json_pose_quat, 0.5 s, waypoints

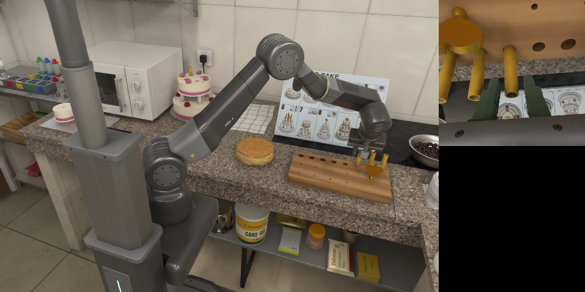R 502 -552 93, 50 0 -86, -1 100 0, 28. Base. Camera -577 -417 743, 78 30 -54, 35 -94 -1
{"arm": {"position": [0.502, -0.552, 0.093], "rotation": [0.260, -0.003, 0.966, 0.001], "gripper": 0.028}, "base": [0.000, 0.000, 0.000]}

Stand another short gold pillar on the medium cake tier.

{"arm": {"position": [0.502, -0.551, 0.088], "rotation": [0.260, 0.001, 0.966, 0.000], "gripper": 0.012}}
